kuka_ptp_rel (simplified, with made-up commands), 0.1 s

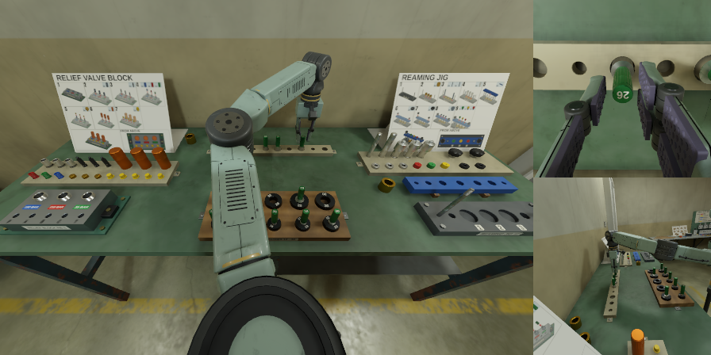R joints -18 105 87 61 78 99 136, 846 -146 78, 1 0 -100, 0 100 0, 29. Torso joints 585. Base. Head 0 46. Camera 237 0 476, 69 0 -72, 0 -100 0

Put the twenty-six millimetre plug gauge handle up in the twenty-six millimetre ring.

GRIP(8.4)
